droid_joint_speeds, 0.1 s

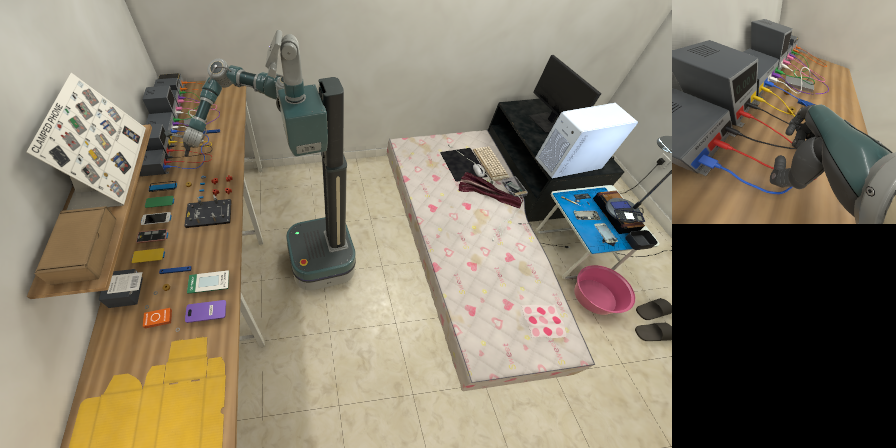R joints 93 40 -121 96 -127 92 -13, 593 -280 85, 39 -10 -91, -10 -99 7, 22, tips 17 21 107, 17 73 108, 6 43 74, -10 40 66, -21 39 60. Torso joints 701. Base. Camera 192 1244 1305, -14 -59 -80, -97 24 -1

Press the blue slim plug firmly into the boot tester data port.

[0.33, 0.58, -0.10, 0.85, -0.15, 0.24, -0.04, 0.73, -0.012, -0.053, 0.000, -0.012, 0.052, -0.010, 0.000, 0.000, 0.000, 0.000, 0.000, 0.000, 0.000, 0.000, 0.000, 0.000, 0.000, 0.000, 0.00]
